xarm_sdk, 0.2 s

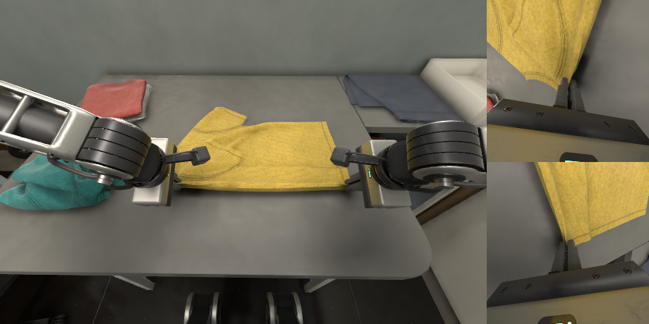R 358 -237 806, 38 -1 -92, 92 -1 38, 4. L 361 149 806, 38 -1 -93, -93 1 -38, 4. Base. Head 0 50. Camera 117 0 1175, 64 0 -77, 0 -100 0
right.set_servo_cartesian([357.8, -236.7, 806.1, 157.4, 0.2, 89.2])
right.set_gripper_position(27)
left.set_servo_cartesian([361.2, 149.3, 806.1, -157.8, -0.1, -90.5])
left.set_gripper_position(29)
base.move(0.0, 0.0, 0.0)
head.move(0.0, 50.4)

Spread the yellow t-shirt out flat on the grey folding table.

right.set_servo_cartesian([355.7, -236.7, 804.6, 157.9, 0.2, 89.2])
right.set_gripper_position(14)
left.set_servo_cartesian([359.3, 149.3, 805.1, -158.1, -0.2, -90.6])
left.set_gripper_position(9)
base.move(-0.2, 0.0, 0.0)
